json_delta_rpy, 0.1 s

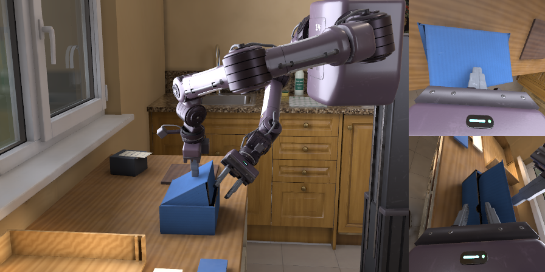R 385 -64 94, 61 59 -53, 71 -10 70, 38. L 468 -58 153, -5 -34 -94, -14 -93 34, 0. Base. Camera 502 1345 588, -4 -97 -23, -100 5 -1

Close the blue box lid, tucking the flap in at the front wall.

{"right": {"position": {"x": -5.1, "y": 1.1, "z": -0.2}, "rotation": {"roll": -0.1, "pitch": 0.7, "yaw": -0.2}, "grip": 0.37}, "left": {"position": {"x": -2.4, "y": 0.4, "z": -4.0}}}
